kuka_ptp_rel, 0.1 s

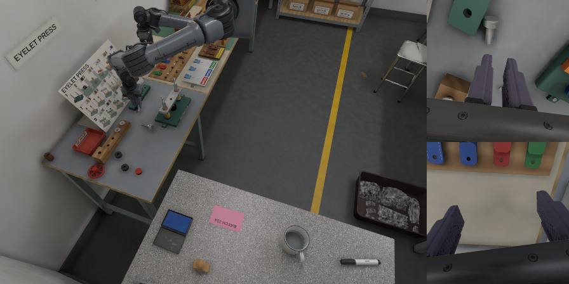R joints 18 -7 -7 92 -13 -111 21, 517 -138 935, 0 0 -100, 0 100 0, 94. L joints 83 39 -115 87 -61 -4 -126, 491 263 880, -1 0 -100, -100 -9 1, 17. Torso joints 512. Base. Camera -63 1172 1919, 9 -55 -83, -99 -12 -4

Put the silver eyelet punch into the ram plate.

L: PTP_REL {A1 -0.71, A2 -1.16, A3 -0.12, A4 -2.04, A5 0.57, A6 0.41, A7 -0.62}
